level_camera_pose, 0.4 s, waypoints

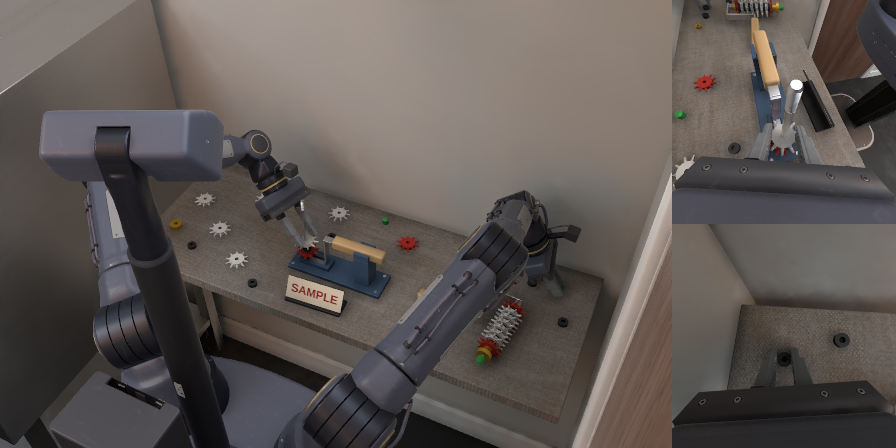R 421 1176 1008, 48 87 -15, -30 0 -95, 20. L -117 1108 1116, 48 73 -48, -71 0 -70, 32. Base. Camera 1192, -3 69 72, 100 4 0
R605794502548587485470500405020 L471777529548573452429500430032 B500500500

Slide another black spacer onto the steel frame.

R605794502547587485470500405000 L471780529548574452429500430044 B500501500
